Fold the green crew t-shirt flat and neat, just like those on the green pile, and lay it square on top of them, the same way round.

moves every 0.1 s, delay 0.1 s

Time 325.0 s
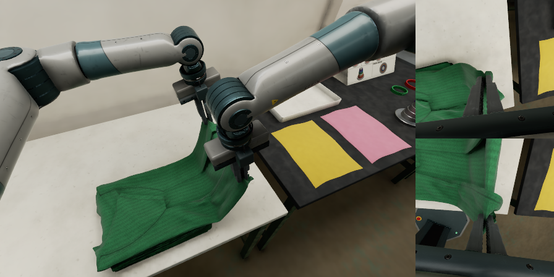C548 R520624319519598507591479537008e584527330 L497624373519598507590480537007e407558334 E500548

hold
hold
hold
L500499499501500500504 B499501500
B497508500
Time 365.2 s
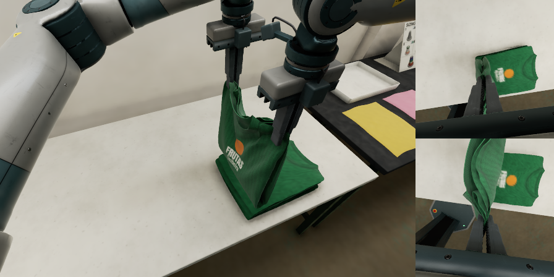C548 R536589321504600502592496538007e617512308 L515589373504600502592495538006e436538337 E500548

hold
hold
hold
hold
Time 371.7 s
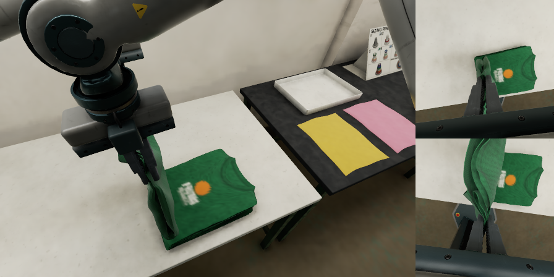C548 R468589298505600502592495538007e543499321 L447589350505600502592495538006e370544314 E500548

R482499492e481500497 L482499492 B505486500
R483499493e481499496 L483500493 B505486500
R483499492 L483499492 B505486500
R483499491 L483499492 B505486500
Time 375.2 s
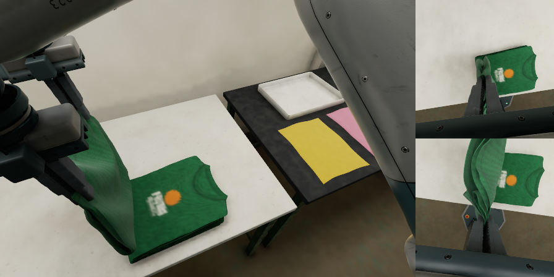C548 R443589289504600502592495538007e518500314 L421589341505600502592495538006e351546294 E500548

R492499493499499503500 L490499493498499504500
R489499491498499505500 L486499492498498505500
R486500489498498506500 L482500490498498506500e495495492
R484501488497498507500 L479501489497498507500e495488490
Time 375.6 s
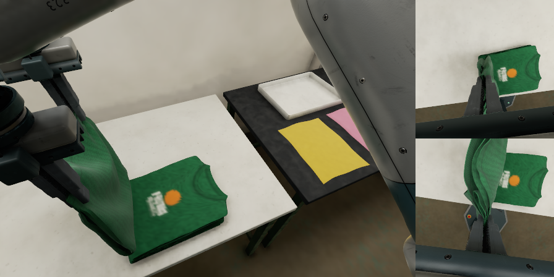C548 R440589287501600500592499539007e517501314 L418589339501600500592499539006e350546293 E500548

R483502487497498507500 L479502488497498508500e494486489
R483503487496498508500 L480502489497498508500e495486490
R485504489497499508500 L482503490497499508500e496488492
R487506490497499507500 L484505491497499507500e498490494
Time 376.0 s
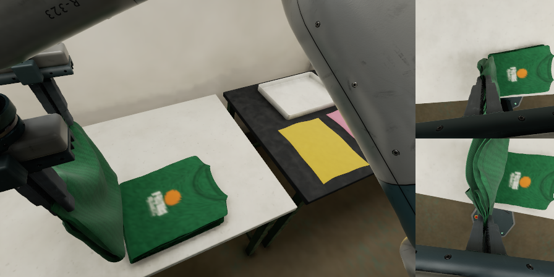C548 R434590283493600497591508541007e516504315 L410590336493600497591508541006e349541289 E500548

R489510492497500507500 L487510492497500507500e497494495
R490516493497500506500 L489515493497500506500e499498498
R491521494497500506500 L491521494497500506500e499503500
R493523495498500505500 L493523495498500505500
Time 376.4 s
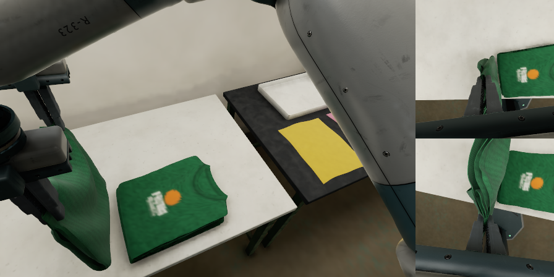C548 R430594281486599494590515541007e515508317 L406594334486599494590515541006e348540288 E500548

R498522498 L499522498
R505518500 L505518500499500502500
R513513504 L513513504
R519508507 L519508507
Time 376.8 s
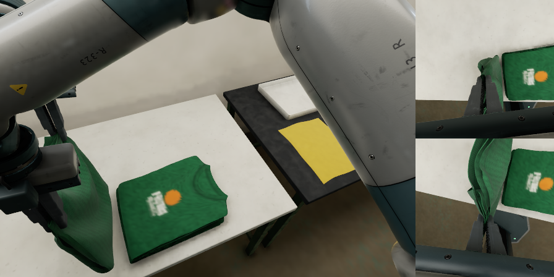C548 R429601281483598492589519541007e516511319 L405601333483598492589519541006e349542290 E500548

R523504509 L523504509
R524502509500500500500 L524501509501500500500
R524500509500500499500e519498507 L524500509501500499500
R523500509 L523499509
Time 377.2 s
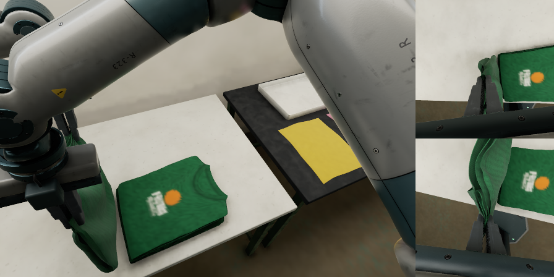C548 R436603284483598492589519541007e522511322 L412603336483598492589519541006e353541296 E500548

R523499509501500499500 L523499509501500499500
R524500509 L524500509
R524501509 L524501509
R524502509 L524501509
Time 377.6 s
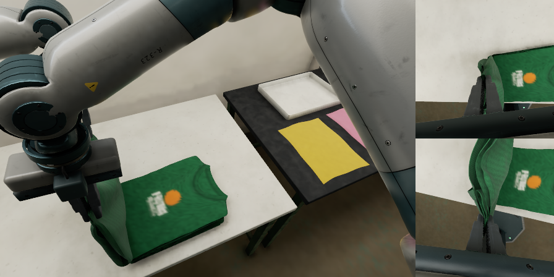C548 R443603287484598493590518541007e529510324 L419604340484598493590518541006e358541302 E500548

R524503509 L524502509
R524504509 L524503509e518497518
R524505509 L523505509
R523506509 L523506509
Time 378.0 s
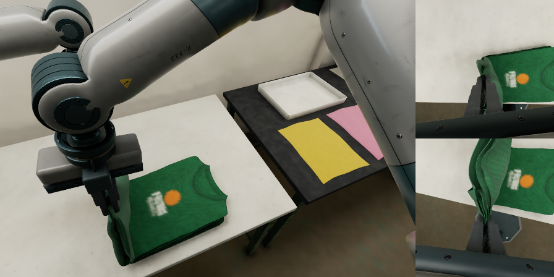C548 R450605290484598493589518541007e536511326 L426605343484598493590518541006e364541308 E500548

R522506508 L522506508
R521507508 L522507508
R521508507e519505505 L520508508
R520509508e519506505 L520509507
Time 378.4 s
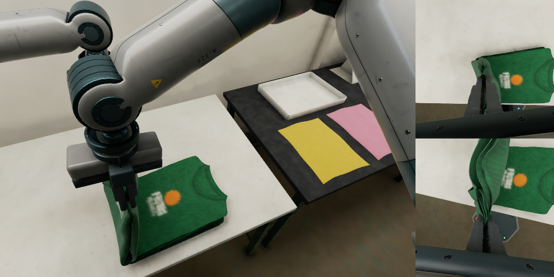C548 R457607293484598493590518541007e543513328 L433607346484598493590518541006e369541313 E500548

R519511508e520507506 L519510507
R519512507499500501500e521511507 L519512507500500501500
R519514506 L519514507
R518515506499500502500 L519515507499500502500
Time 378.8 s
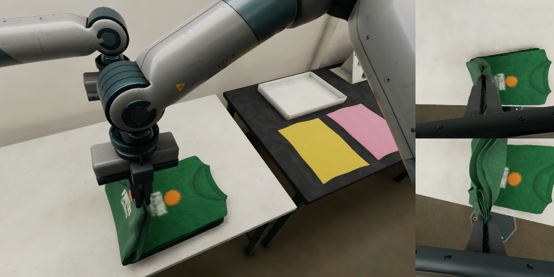C548 R463611296483598492589518541007e549515330 L439611349483598493589518541006e375543318 E500548

R517516506 L517516507499500502500
R516516506499500502500 L516516506499500503500
R514515505499500502500 L513515504
R512514503 L511513503500500502500
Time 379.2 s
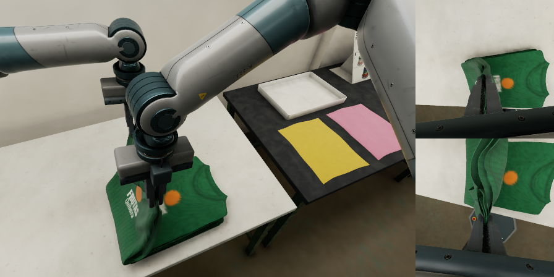C548 R468617298481598491589521541007e555520332 L444617351481598491589521541006e381546322 E500548

R509511502500500502500 L509510502
R507508501 L507507501500500501500
L504504500
hold
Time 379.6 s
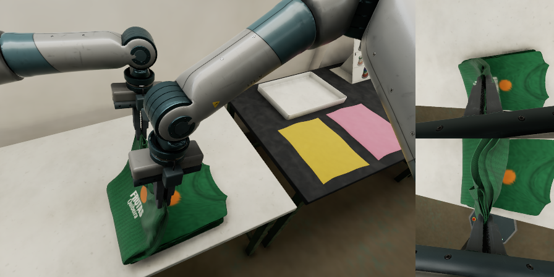C548 R471620300480597491589522541007e558522332 L447620352480598491589522541006e383548323 E500548

hold
hold
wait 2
R502499499 L503498499
R503499499 L504498499
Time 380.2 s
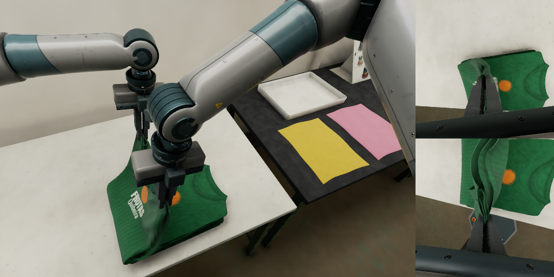C548 R471621300480597491589522541007e558522333 L447621352480598491589522541006e383548324 E500548

hold
R503499499
hold
L501499499
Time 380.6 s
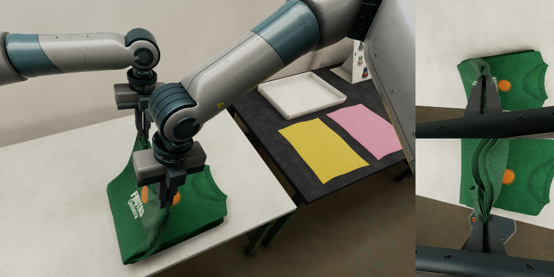C548 R472621300480597491589522541007e559522332 L447621352480598491589522541006e384548324 E500548

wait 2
R502500500499500501500 L503500500499500501500
R504501502 L505501503499500502500
R507503505498500502500 L508503506498500503500
R511505508498500504500 L511505509498500505500
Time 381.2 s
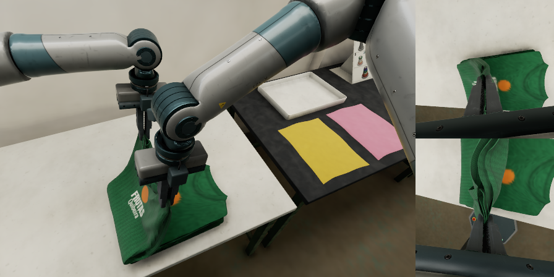C548 R472621301479597490588523540007e561524333 L449621354479597490588524540006e386548325 E500548

R513507510498500505500 L513507510498501505500
R514509510498500505500e529514501 L515508511499501505500
R514509509498501505500e528514500 L515508510499501505500
R514509508498501505500 L514509509499500505500
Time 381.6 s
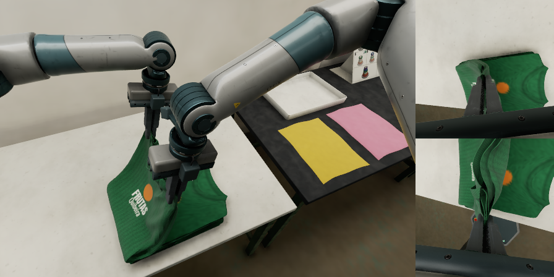C548 R476624304474596488587529540007e569528333 L452624357473596488587529539006e394549329 E500548

R514509508498501505500 L514509508498500505500
R514510508498500505500 L515510508498500505500
R514511508498500505500 L515511508498501505500e531504511
R514512507498500505500 L515511507498501505500e531501510
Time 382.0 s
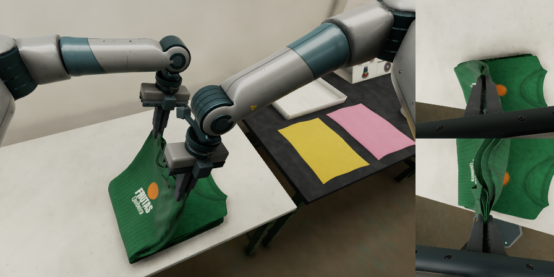C548 R481627307469594485586535538007e579533333 L457627360468594485586535538006e403551333 E500548

R513511506499501504500 L513510506499501505500e531495509
R511509504499501503500 L511508504499500504500e526496507
R507506502499500502500 L507505503e519497505
L504502501e512497503
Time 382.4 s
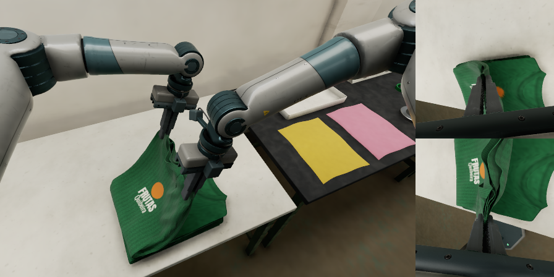C548 R484631309465592484584539537007e585538332 L461631362464592484584540537006e411550335 E500548

R501501499500500501500 Le505498501
hold
hold
hold
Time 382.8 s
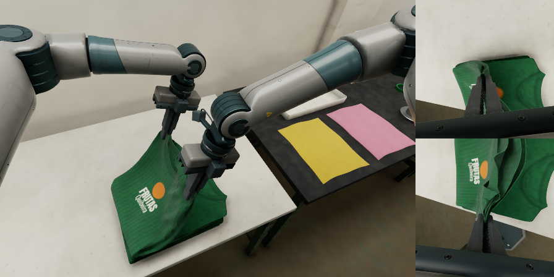C548 R484631309464592484584539537007e587539332 L461631362464592484584539537006e412549335 E500548

hold
hold
R500499499
R499499499 L499499499
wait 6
R501501499500501501500 L503501500499501501500
R503504499499502501500 L507503501499503501500
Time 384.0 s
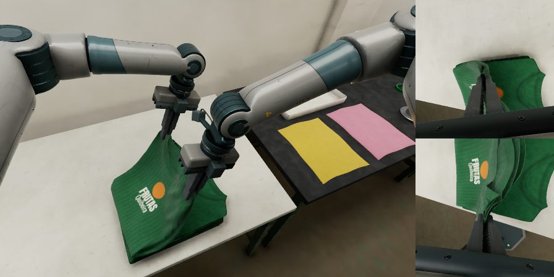C548 R484631309464592484584539537007e586539332 L461631362464592484584539537006e412549335 E500548

R506507500499503502500 L511507503499504502500
R508510501499504503500 L515510504499505503500
R508511502499505504500 L516512504499505504500
R508512501498504504500 L516513504499504505500
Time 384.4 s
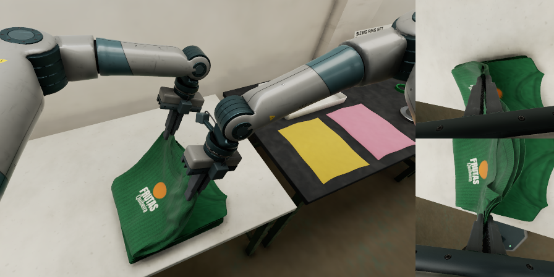C548 R486634310462591484585541534007e591542331 L465634364461591484585542533006e418552337 E500548

R508513501498504504500 L515513504499504504500
R508514502499503504500 L514513504499503504500
R508514502499503504500 L513513503499503504500
R509515501499502504500 L513514503499503504500
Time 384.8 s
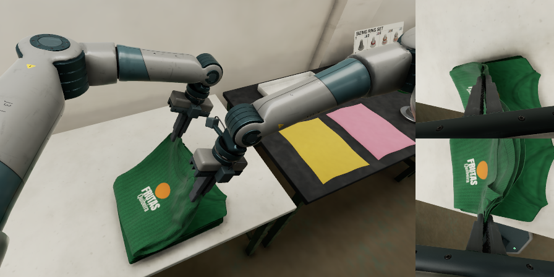C548 R488638311457589484584546529007e596548330 L469638365456589484584546529006e427555338 E500548

R508515501499502504500 L512514502499502504500
R508515501499502504500 L511514502499502504500
R506512501499502503500 L509513501
R505510500499501503500 L506510501500501502500
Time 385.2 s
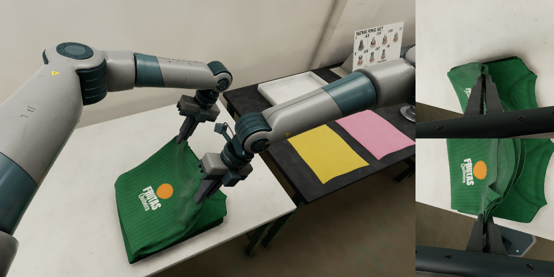C548 R491643312453587484582550527007e602554327 L473643366452586484582550526006e435559338 E500548

Re506505498
R501503499 L501502499
hold
hold
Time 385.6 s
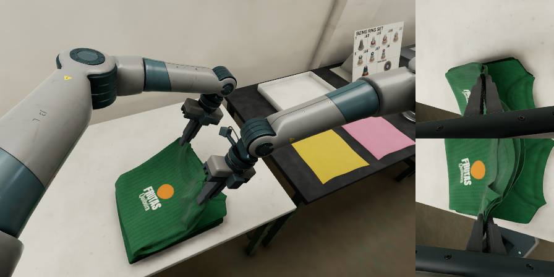C548 R492646312451586484581552526007e603555327 L474646367451586484582551526006e436561338 E500548

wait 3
L499499499
R498499498
hold
hold
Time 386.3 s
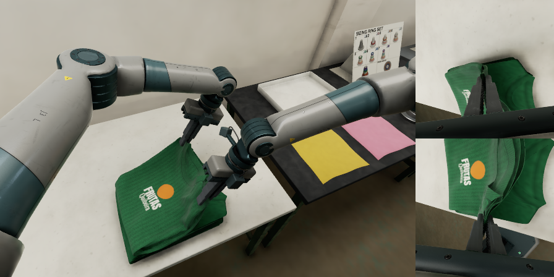C548 R492646312451586484581552526007e603555327 L475646367451586484582551526006e436561338 E500548

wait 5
R500501499 L501501499500500501500
R502503500500501501500 L502503500499501502500
R504507500500501502500 L505506500499501503500
R507510500500501503500 L508509501499501504500
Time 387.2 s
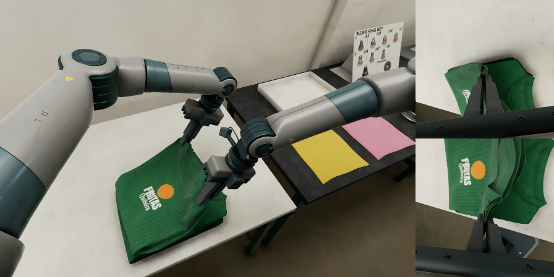C548 R493646312450585484581552526007e604557326 L475647367450585484581552525006e439562338 E500548

R508512500499501503500 L510511501499501504500
R509513501499501504500 L509512502499501504500
R508513501499501504500 L509513501499501504500
R508513501499501504500 L508513501500501504500
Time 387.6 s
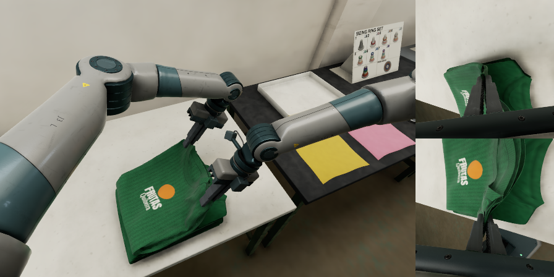C548 R495650312447583484580555524007e609561324 L478650368446583483579556524006e446566337 E500548

R508513501499501504500 L509513501500501505500
R508514501499501505500 L509513501499501505500
R508514501499500505500 L508514501499501505500
R508514501499500505500 L508513501499500505500
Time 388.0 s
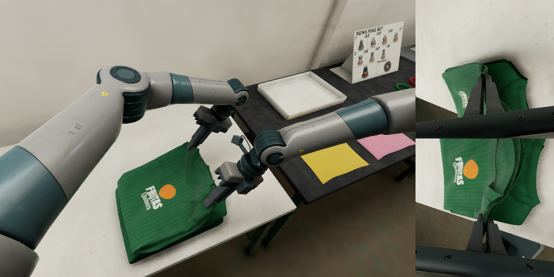C548 R498655313443580483577560523007e614566320 L481655369442580482576561523006e455571335 E500548

R508514500498500505500e511513491 L508514500499500505500
R508514500498500505500e510513491 L507514500499500505500
R508514500499500505500 L507514501499501505500
R507513500499500505500 L506513500499501505500
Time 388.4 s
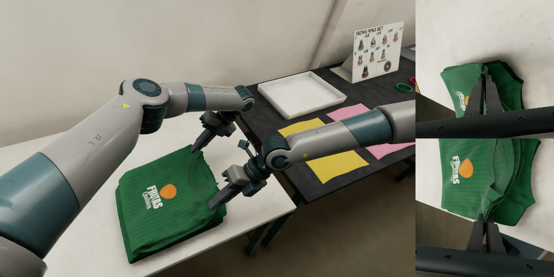C548 R501660314438577481573564522007e617570317 L484660369438576481573565522006e465577332 E500548

R505511501499500504500 L505510500499500504500
R503508500499500503500 L503507499500500503500
R501504500
R500502499
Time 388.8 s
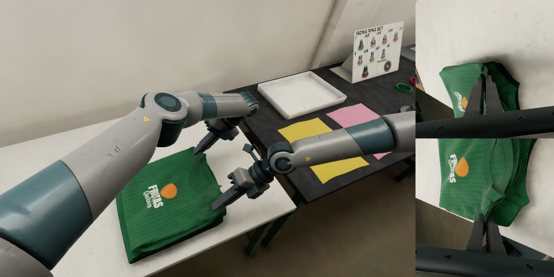C548 R502663314435574480570568521007e620574315 L486663370435573480570568521006e472581329 E500548

hold
hold
L499499498
hold
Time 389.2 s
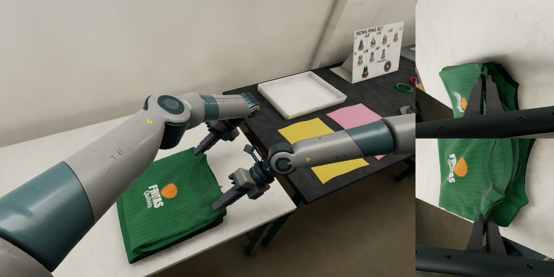C548 R503664314435573480570568521007e620574314 L486664370434573480570568521006e472582329 E500548

hold
R499500498500499500500 L498500497499499500500
R499501497 L498501495
R499502497 L499502494
R499503497500499501500 L499502494500499500500
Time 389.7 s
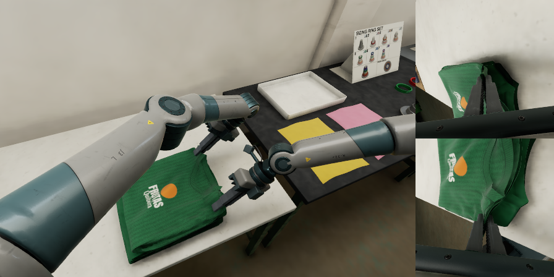C548 R503664314435573480570568522007e620574314 L486664369435573479570569521006e472582328 E500548

R500503497 L499502493
R500503497500499500500 L499502493500499500500
R500502497 L499502494500499500500
L498501495
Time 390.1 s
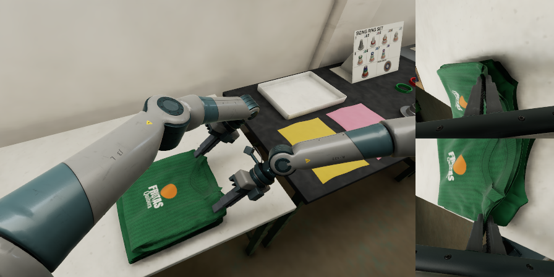C548 R503665314435573479569568523007e620575314 L486665368435573479569569522006e472583329 E500548

R499501498
hold
hold
hold
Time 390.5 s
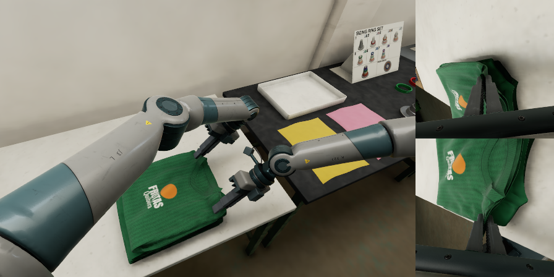C548 R503666313435573479570568523007e620576314 L486666367435573478569569522006e471583329 E500548

hold
hold
L498499498
L497499497
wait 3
R499499499500499500533 L498498498500500500534
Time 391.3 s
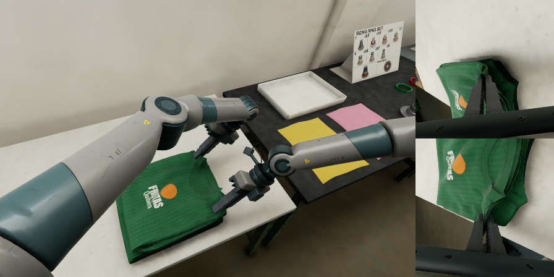C548 R503666313435573479570568523007e620576314 L485666367435573478569568522006e470583329 E500548

hold
R499499499500500500500
hold
hold
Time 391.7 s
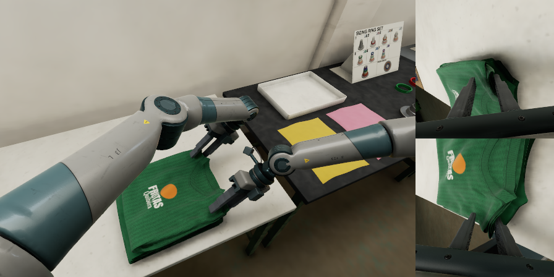C548 R503666313435573479569568523040e620576314 L485666367435573478569569522040e470583329 E500548

hold
hold
R499498499500500499500 L500498499501500499500
R501497500501500498500 L502497500501500498500
R503497501501500496500 L505496501502500496500e500493502
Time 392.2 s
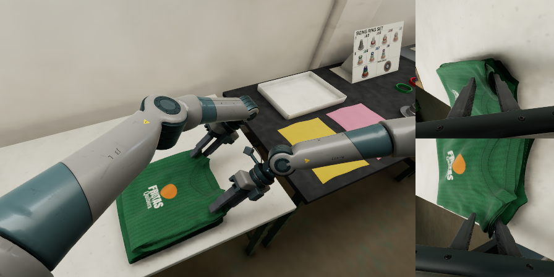C548 R503665314436574479570568523040e620575314 L486665367435573479570568523040e470582329 E500548

R507497502502500495500 L507496502502500495500
R511497503502500494500 L510497503503500494500
R514498504502500493500e499486503 L514498504502499493500
R517498505502499493500e501484502 L516498505502499493500
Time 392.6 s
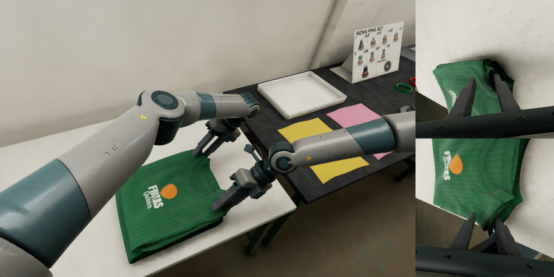C548 R507665315440578480574563524040e620571315 L489665368440578480574563524040e469579330 E500548

R517498506502500493500 L518498506502500493500
R517497506503500493500 L516496506503500492500
R516495506503500492500 L516495505503500492500
R514492505503499492500 L513491505503500492500
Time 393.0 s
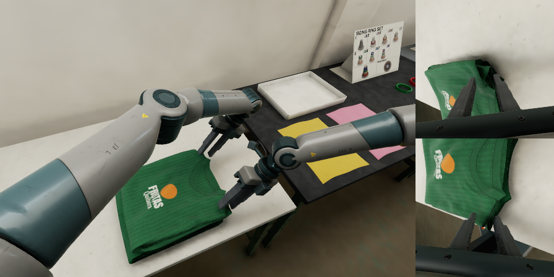C548 R512664317446583482578557526040e621566315 L495664371447583482578556526040e470578330 E500548

R513488504503499491500 L511488504503500492500
R512485502503499492500 L509485505503499492500
R511483501503499492500 L507483504503499492500
R510483500502500492500 L506482504503499492500
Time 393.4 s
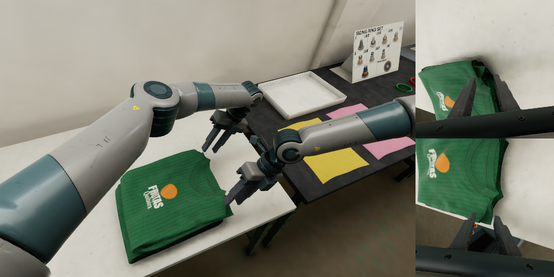C548 R517660319454588485583548528040e621560316 L499660373454588485583548528040e466574332 E500548

R508483499502500492500 L505482504502499492500
R507483499502500492500 L504482504502500492500
R506482498502499492500e493478505 L504481504502500492500
R506481498503499493500e493477504 L503481504503500493500e485486505
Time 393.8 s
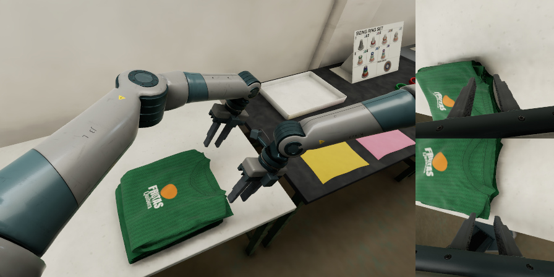C548 R520655319462592487587540529040e619553317 L501655375462592487587540530040e459569335 E500548

R506481497503499493500 L503480504503499493500e488484505
R505480497503499493500 L502480504502499493500
R505480496502500493500 L502480504502499493500
R504481496502500494500 L500480504502500494500
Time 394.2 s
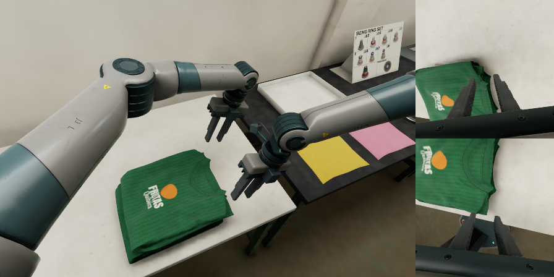C548 R522649318469595490589533531040e617546318 L502649376469595489589533531040e454564337 E500548

R503482496502500494500 L499481504502500494500
R502484496 L499484503
R500488496501500496500 L498487502501500496500
R500492497 L499492500
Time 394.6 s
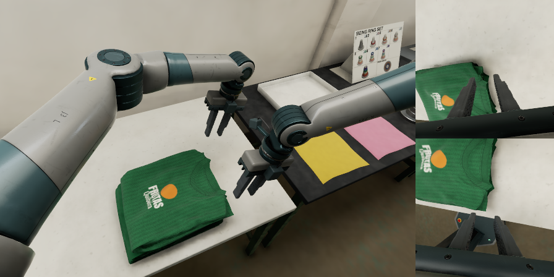C548 R523644317474596491591527532040e616541318 L502643378474596491591527532040e450560337 E500548

hold
hold
L499498499
hold
